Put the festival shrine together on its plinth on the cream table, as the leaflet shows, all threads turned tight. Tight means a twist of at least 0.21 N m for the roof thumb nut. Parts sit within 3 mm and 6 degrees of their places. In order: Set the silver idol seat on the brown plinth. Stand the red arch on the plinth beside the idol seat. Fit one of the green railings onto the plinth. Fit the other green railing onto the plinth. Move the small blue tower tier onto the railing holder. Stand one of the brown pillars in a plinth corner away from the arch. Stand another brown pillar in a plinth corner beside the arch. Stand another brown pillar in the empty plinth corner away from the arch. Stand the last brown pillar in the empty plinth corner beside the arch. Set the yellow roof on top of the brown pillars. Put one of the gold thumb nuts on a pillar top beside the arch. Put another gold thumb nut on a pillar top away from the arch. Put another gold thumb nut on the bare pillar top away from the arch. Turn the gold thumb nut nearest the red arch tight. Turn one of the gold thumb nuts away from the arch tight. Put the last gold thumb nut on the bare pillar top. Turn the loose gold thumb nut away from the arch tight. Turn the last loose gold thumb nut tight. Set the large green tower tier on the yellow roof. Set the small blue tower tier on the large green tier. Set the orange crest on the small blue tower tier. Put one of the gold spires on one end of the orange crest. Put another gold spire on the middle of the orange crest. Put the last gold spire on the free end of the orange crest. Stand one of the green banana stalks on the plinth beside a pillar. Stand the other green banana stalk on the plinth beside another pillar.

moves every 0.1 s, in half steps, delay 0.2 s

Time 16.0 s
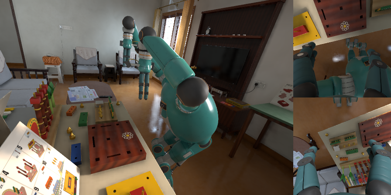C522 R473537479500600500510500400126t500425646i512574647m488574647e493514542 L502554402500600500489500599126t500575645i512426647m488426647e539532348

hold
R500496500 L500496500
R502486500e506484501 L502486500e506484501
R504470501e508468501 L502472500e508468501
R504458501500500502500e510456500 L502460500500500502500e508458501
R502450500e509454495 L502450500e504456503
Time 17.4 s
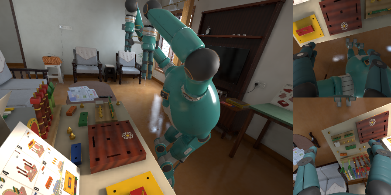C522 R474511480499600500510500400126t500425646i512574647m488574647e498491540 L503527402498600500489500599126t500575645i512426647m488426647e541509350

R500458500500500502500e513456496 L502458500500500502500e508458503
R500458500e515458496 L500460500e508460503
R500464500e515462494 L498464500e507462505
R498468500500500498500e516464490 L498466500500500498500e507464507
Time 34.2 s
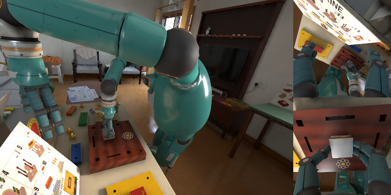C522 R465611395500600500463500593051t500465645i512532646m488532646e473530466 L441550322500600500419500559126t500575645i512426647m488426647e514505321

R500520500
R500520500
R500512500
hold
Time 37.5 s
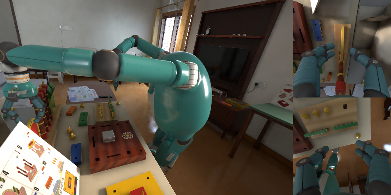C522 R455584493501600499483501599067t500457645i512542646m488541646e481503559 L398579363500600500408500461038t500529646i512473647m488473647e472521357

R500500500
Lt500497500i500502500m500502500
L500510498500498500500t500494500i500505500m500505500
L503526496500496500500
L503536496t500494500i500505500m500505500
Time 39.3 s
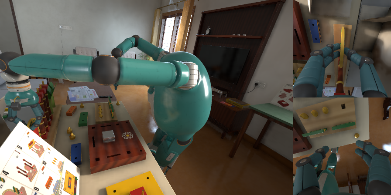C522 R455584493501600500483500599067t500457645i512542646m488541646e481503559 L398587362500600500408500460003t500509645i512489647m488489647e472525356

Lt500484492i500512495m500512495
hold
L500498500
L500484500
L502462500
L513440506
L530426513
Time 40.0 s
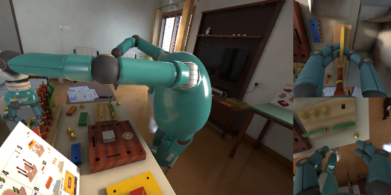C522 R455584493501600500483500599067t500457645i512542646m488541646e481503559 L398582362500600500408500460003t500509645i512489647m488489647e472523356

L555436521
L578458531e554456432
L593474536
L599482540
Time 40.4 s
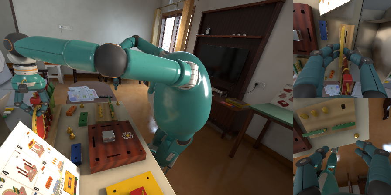C522 R455584493501600500483500599067t500457645i512542646m488541646e481503559 L409571366500600499408499460003t500509645i512489647m488489647e480513345

L598484542
L601486541
L601490541
L599496540502502498500
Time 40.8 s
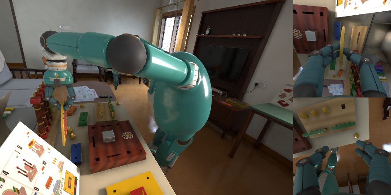C522 R455584493501600500483500599067t500457645i512542646m488541646e481503559 L430567375499600499408499460003t500509645i512489647m488489647e492508334

L587514537
L570538530
L544546517
L517538507e500506498
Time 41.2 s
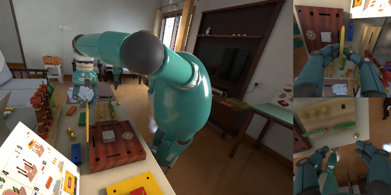C522 R455584493501600500483500599067t500457645i512542646m488541646e481503559 L450572383499600500408499461003t500509645i512489647m488489647e499508328

Re502492498 L502524502
L498510502
L500502500500500500500
hold
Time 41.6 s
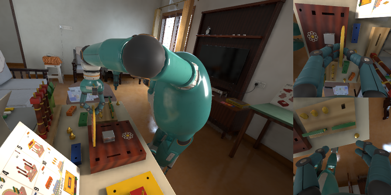C522 R455583493500600500483500599067t500457645i512542646m488541646e481502559 L450576384500600500408500461003t500509645i512489647m488489647e500508328

hold
hold
hold
L496500499505500497500
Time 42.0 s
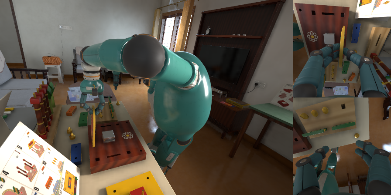C522 R455584493501600500483500599067t500457645i512542646m488541646e481502559 L451577384500600500408500461003t500509645i512489647m488489647e499509328

L492502499507500493500
L492506499505498495500
L496508499503498496500
L500510500502500498500
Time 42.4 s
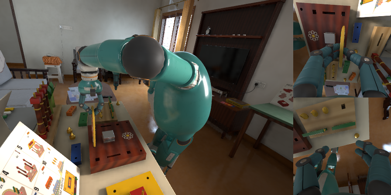C522 R455584493501600500483500599067t500457645i512542646m488541646e481502559 L449578383503600503408504460003t500509645i512489647m488489647e499509328

L500512500
L500514500
L500516500
L500520500
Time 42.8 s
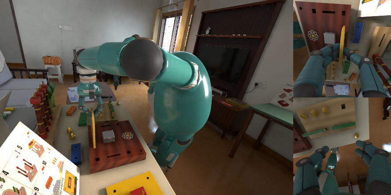C522 R455584493501600500483500599067t500457645i512542646m488541646e481502559 L449580383504600504408505460003t500509645i512489647m488489647e498511328

L500522500
hold
L500502500
Lt500486493m500513494
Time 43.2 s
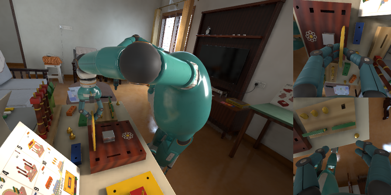C522 R455584493501600500483500599067t500457645i512542646m488541646e481502559 L449584383504600504408505460002t500509645i512489647m488489647e498512328

hold
R496500499500502500500 L500504500t500489495i500509496m500510496
R476500498500506500500 Lt500496499i500503499m500503499
R454500499500510500500 L500502500t500501500i500499500m500499500
R431500499500518500500 Lt500502500i500498500m500498500
R421498497500522500500 L500496500t500503500i500497500m500497500
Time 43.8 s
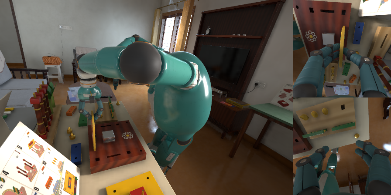C522 R452584493501600500486500599067t500457645i512542646m488541646e480503557 L449584384504600504408505460004t500509646i512489647m488488647e498512328

R432498497500518502500 L500476500t500504500i500496500m500496500
R450500498500512502500 L500452502t500513500i500489500m500489500
R474500500 L503434519t500518500i500484500m500484500
L505432541i500487500m500487500
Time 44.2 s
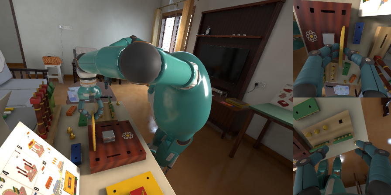C522 R437584492501600500500500600067t500457645i512542646m488541646e475505553 L449581384504600504408505460011t500513646i512485647m488485647e499510328

L506454572502502502500
L509482595504502503500
L512504603504502503500e448494548
Re500494498 L512514603506502503500
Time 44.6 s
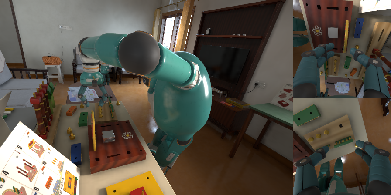C522 R435584492501600500501500600067t500457645i512542646m488541646e475505552 L451569398502600505408504461042t500530646i512471647m488471647e493507334

L512522601505502505500
L512526601507502505500
L511538597507504505500
L511542597507504505500
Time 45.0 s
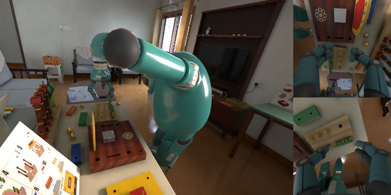C522 R435584492500600500501500600067t500457645i512542646m488541646e475505552 L453572417500600508407503463042t500530646i512471647m488471647e481508346

L511544593507502505500
L510550591505502505500
L510556589505502505500
L509562582506502503500
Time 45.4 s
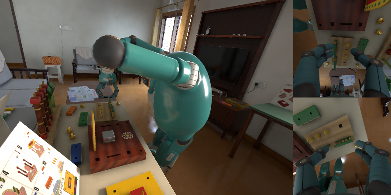C522 R435584492500600500501500600067t500457645i512542646m488541646e475505552 L455583440496599513406501465043t500530646i512471647m488471647e471514361

L507568568e476538561
L506574550504500503500e482540550
L503562529
L502546511
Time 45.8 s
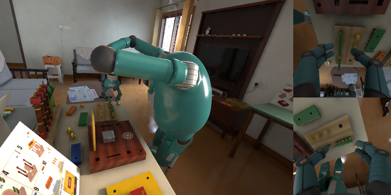C522 R435584492500600500501500600067t500457645i512542646m488541646e475505552 L456596454495599515406500466043t500530646i512471647m488471647e466522374

L500522500
L500510498
hold
hold
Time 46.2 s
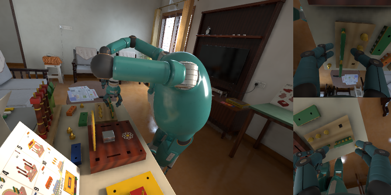C522 R435584492500600500501500600067t500457645i512542646m488541646e475505552 L456604457494599516406500466043t500530646i512471647m488471647e465526376

hold
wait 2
L500512502t500495500i500505500m500506500
L500522502500502502500
L500526502t500494500i500505500m500506500
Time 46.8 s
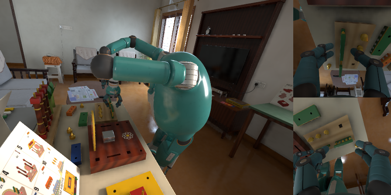C522 R435584492500600500501500600067t500457645i512542646m488541646e475505552 L456605457494599516406500466041t500530646i512471647m488471647e465527376

L500522500t500494500i500505500m500506500
L500514500t500494500i500505500m500506500
Lt500495500i500505500m500506500
Lt500495500i500505500m500506500
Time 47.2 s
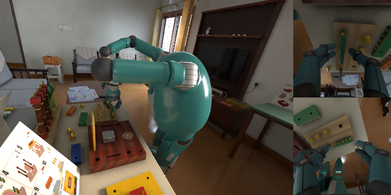C522 R435584492500600500501500600067t500457645i512542646m488541646e475505552 L456610457493599516406499466027t500522646i512478647m488479647e465530377

Lt500495500i500505500m500506500
Lt500495500i500505500m500506500
Lt500495500i500505500m500506500
Lt500495500i500505500m500506500
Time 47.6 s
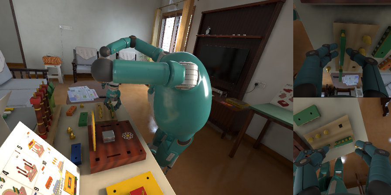C522 R435584492500600500501500600067t500457645i512542646m488541646e475505552 L456610457493598516406499466016t500517646i512483647m488485647e465530377

Lt500499500i500506500m500501500
Li500506500m500501499
Lt500496498i500502499m500505498
Lt500491497i500503498m500508498
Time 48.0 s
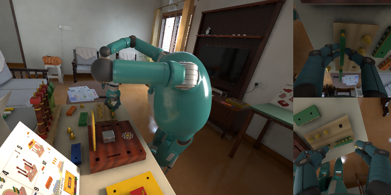C522 R435584492500600500501500600067t500457645i512542646m488541646e475505552 L456610457493598516406499467011t500515646i512488647m488487648e465530377

Lt500487495i500506497m500510497
L500496500t500486494i500508496m500510496
L500480500t500488495m500511496
L500458498500502500500
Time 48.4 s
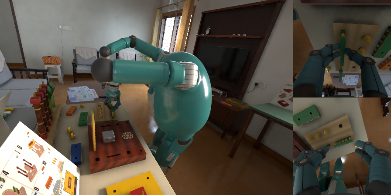C522 R435584492500600500501500600067t500457645i512542646m488541646e475505552 L456610457493598516406499467008t500513646i512488647m488488648e465530377

L503438482500514500500i500508497
L506428461498530500500
L511442431498540500500
R500500500 L515460409500544500500e535468410
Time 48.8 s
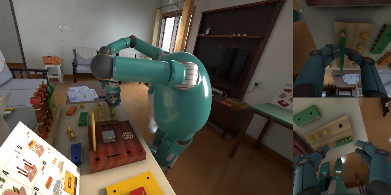C522 R435584492500600499501501600067t500457645i512542646m488541646e475505552 L457600455494598516404499474008t500513646i512488646m488489648e466522371

L519476398500546498500e544476402
L519482396500546498500e552484405
L519486394498546500500e558488408
L519488396498546500500e562488417
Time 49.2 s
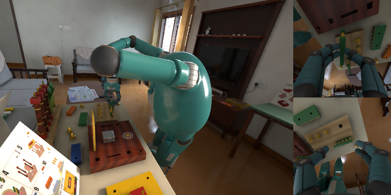C522 R435584492500600499501501600067t500457645i512542646m488541646e475505552 L460592435500599517400499506008t500513646i512488646m488489648e476517351

L519492394498548500500e568490420
L517492395500548500500e573490427
L519494394498548498500e576490433
L519494394498546500500e578488442
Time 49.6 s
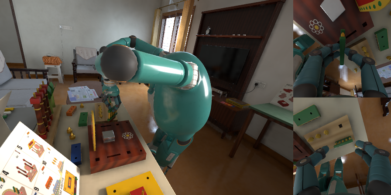C522 R435584492500600499501501600067t500457645i512542646m488541646e475505552 L465589409506599515410499544008t500513646i512488646m488489648e490515334

L519498394498546500500
L517500393500548500500
L517504395500548500500
L519512398498548500500
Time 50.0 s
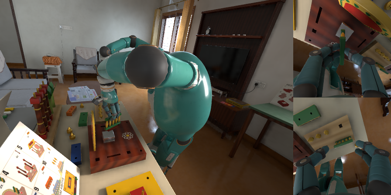C522 R435584492500600500501500600067t500457645i512542646m488541646e475505552 L469588389510599512427499568008t500513646i512488646m488489648e508513322

L516530415498544500500
L510546437498538500500
L506548464498524500500
L502538486500512500500
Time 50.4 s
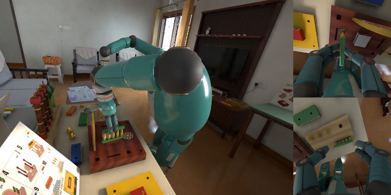C522 R435584492500600499501501600067t500457645i512542646m488541646e475505552 L473593369514599508453500588008t500513646i512488646m488489648e518513317

L500520500
L500508502
hold
hold
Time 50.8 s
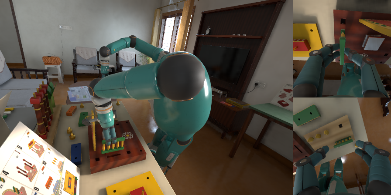C522 R435584492500600500501500600067t500457645i512542646m488541646e475505552 L474600366515599506461500592008t500513646i512488646m488489648e518515317

L500500500
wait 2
L502502500499504496500
L502504500499506494500
L502508500499504494500
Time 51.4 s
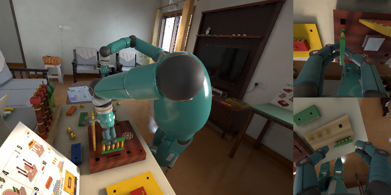C522 R435584492500600500501500600067t500457645i512542646m488541646e475505552 L474600366516599506462501592008t500513646i512488646m488489648e517515317

L500510500
L500510500
L500512500
L500514500e493498503
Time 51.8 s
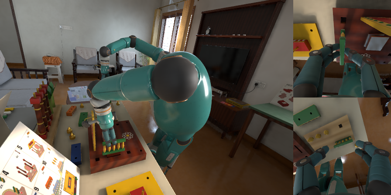C522 R435584492500600500501500600067t500457645i512542646m488541646e475505552 L474602366519598505464502593008t500513646i512488646m488489648e515517318

L500518500
L500520500
L502520500
L500512500
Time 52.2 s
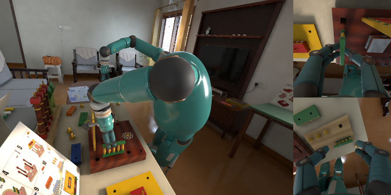C522 R435584492500600500501500600067t500457645i512542646m488541646e475505552 L474606366519598505464502593008t500513646i512488646m488489648e514517318

hold
L500504500
hold
R500502500500504500500t500504500i500496500m500496500 Lt500491497i500506498m500509497
R506510503500520500500t500512500i500488500m500488500 L500502500t500497499i500502499m500503499
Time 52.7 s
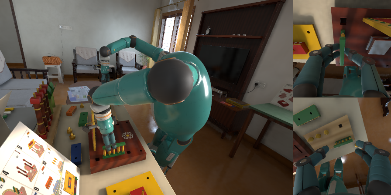C522 R435584492500600499501501600067t500457645i512542646m488541646e475505552 L474607366519598505464502593008t500513646i512488646m488488648e514518318

R511518506500538500500t500504500i500497500m500497500 Lt500501500i500499500m500499500
R517526507500554500500t500502500i500498500m500498500 L500500500t500502500i500498500m500498500
R521530507500566500500t500505500i500495500m500495500 L500494500t500503500i500497500m500497500
R521534509500570500500t500505500i500495500m500495500 L500470498t500504500i500496500m500496500
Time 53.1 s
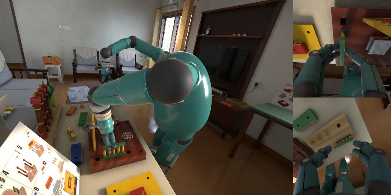C522 R438588494500600499533500595055t500464645i512536647m488536647e476505553 L474607366519598505464502593012t500515646i512486647m488487648e514518318

R521534509500570500500i500495500m500495500e503502505 L497444495500498502500t500507500i500493500m500492499
R519534509500570500500t500503500e502502502 L485424481499490504500t500505500i500495500m500494499
R517534507500570500500t500509498i500493499m500493499e500506502 L471414465499484504500
R513538506500568500500t500502500i500498500m500498500e496512501 L460416449497480504500
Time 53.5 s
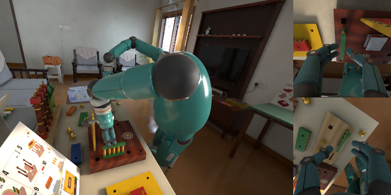C522 R442595495500600499571500570045t500469645i512531647m488531647e476506554 L473596364517598505461502592023t500521646i512481647m488481647e518513318

R508536503500562500500t500499500e494512497 L453424440497476506500
R504534501500540500500t500496501m500502500 L452430435497470508500
R502526500500518500500 L450430435494464509500
R502520500i500501500m500501500 L450434435492462509500
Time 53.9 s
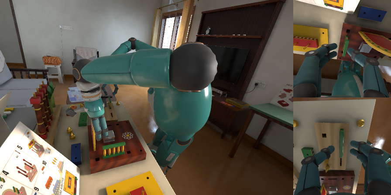C522 R444603496500600499594500534041t500470645i512529647m488529646e475509554 L462577350510599506442501581025t500522646i512480647m488479647e523508317

R500508500500502500500 L448434435492462509500
L448432435492466509500
L450434435493470507500
L448432435493474507500
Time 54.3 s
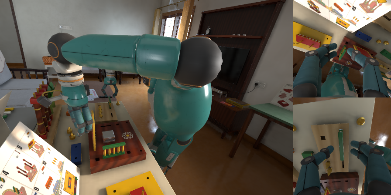C522 R444605496500600500595500532043t500470645i512529647m488529646e475510554 L451563336503600503422500563025t500522646i512480647m488479647e523507318

L449436437493478505500
L458446447493486503500
L470462461496492501500
L483478479
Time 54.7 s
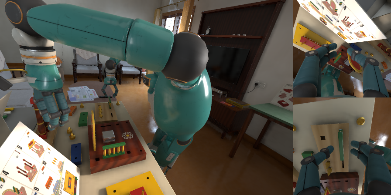C522 R444605496500600500595500532043t500470645i512529647m488529646e475510554 L442551325500600500415500552025t500522646i512480647m488479647e516506320

R500500500
L498500500
hold
R500502500t500504500i500496500m500496500 L500500500500498500500
R498514500t500505500i500495500m500495500
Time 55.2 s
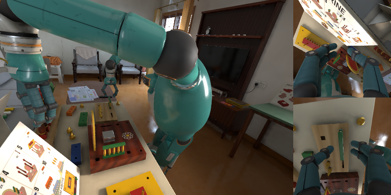C522 R444605496500600500595500532043t500470645i512529647m488529646e475510554 L440548322499600499414500551025t500522646i512480647m488479647e513505321

R496524499500502500500i500495500
R496526499t500505500i500495500m500495500
R498522500t500505500i500495500m500495500
R500514498t500505500i500495500
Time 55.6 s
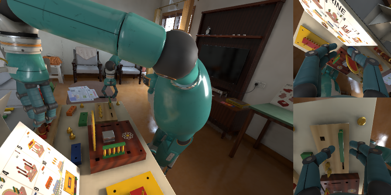C522 R444608496500600500595500532034t500474645i512525647m488525646e474513553 L440548322499600499413500550025t500522646i512480647m488479647e514505321

Rt500505500i500495500m500495500
Rt500505500i500495500m500496500
Rt500505500i500495500m500496500
Rt500505500i500495500m500495500
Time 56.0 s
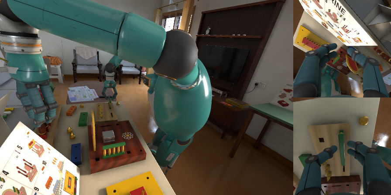C522 R443611496500600500595500532021t500481645i512519647m488519646e473514553 L440548322499600499413500550025t500522646i512480647m488479647e514505321

Rt500505500i500495500
Rt500505500i500495500m500495500
Rt500505500i500495500m500495500
Rt500499500i500500499m500495500
